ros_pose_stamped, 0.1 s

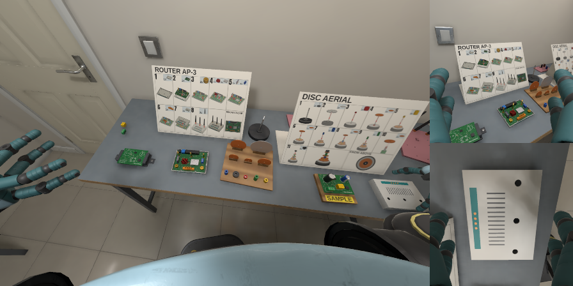R 205 -726 922, -3 -10 -99, -98 21 0, 112, tips 19 -66 131, 19 66 131, -19 66 131, -19 -66 131. L 339 300 1181, 71 -70 -7, -70 -71 7, 112, tips 19 66 131, 19 -66 131, -19 -66 131, -19 66 131. Base. Camera 123 -12 1457, 58 -8 -81, -14 -99 0
right_pose: {position: {x: 0.2045, y: -0.7260, z: 0.9220}, orientation: {x: 0.629, y: -0.776, z: 0.031, w: 0.041}}
right_gripper: {position: 0.1117}
right_thumb: {thumb_x: 0.0187, thumb_y: -0.0664, thumb_z: 0.1310}
right_index: {index_x: 0.0186, index_y: 0.0658, index_z: 0.1310}
right_middle: {middle_x: -0.0186, middle_y: 0.0657, middle_z: 0.1309}
right_ring: {ring_x: -0.0186, ring_y: -0.0658, ring_z: 0.1310}
left_pose: {position: {x: 0.3386, y: 0.3004, z: 1.1813}, orientation: {x: 0.686, y: -0.257, z: 0.620, w: 0.281}}
left_gripper: {position: 0.1117}
left_thumb: {thumb_x: 0.0186, thumb_y: 0.0661, thumb_z: 0.1310}
left_index: {index_x: 0.0186, index_y: -0.0661, index_z: 0.1310}
left_middle: {middle_x: -0.0186, middle_y: -0.0661, middle_z: 0.1310}
left_ring: {ring_x: -0.0186, ring_y: 0.0661, ring_z: 0.1310}
base: {forward: 0.0000, left: 0.0000, turn_left: 0.000}

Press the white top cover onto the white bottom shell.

right_pose: {position: {x: 0.2044, y: -0.7254, z: 0.9219}, orientation: {x: 0.629, y: -0.776, z: 0.030, w: 0.041}}
right_index: {index_x: 0.0186, index_y: 0.0656, index_z: 0.1316}
right_middle: {middle_x: -0.0186, middle_y: 0.0656, middle_z: 0.1313}
right_ring: {ring_x: -0.0186, ring_y: -0.0665, ring_z: 0.1312}
left_pose: {position: {x: 0.3386, y: 0.3006, z: 1.1812}, orientation: {x: 0.686, y: -0.257, z: 0.620, w: 0.281}}
